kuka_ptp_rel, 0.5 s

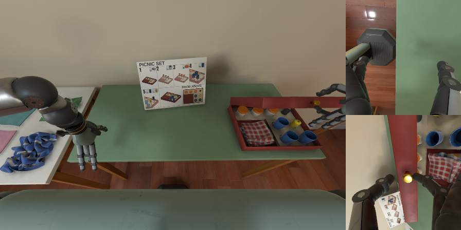R joints 126 113 -99 116 -74 -5 -87, 453 -583 305, 69 -2 -72, -72 2 -69, 35, tips 0 -27 145, 23 102 130, 0 26 147, -23 95 136. L joints 117 73 -122 140 -81 0 -25, 337 322 152, -1 1 -100, 100 0 -1, 126, tips 0 76 144, 23 -103 129, 0 -74 146, -23 -103 129. Torso joints 774. Base. Head 0 54. Camera 125 -1 670, 58 0 -81, 0 -100 0

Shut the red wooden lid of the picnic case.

R: PTP_REL {A1 -3.68, A2 4.86, A3 1.07, A4 2.61, A5 3.82, A6 0.83, A7 -2.73}
R: GRIP(33.4)
L: PTP_REL {A1 -0.13, A2 -0.07, A3 -0.06, A4 -0.12, A5 0.11, A6 -0.10, A7 -0.07}
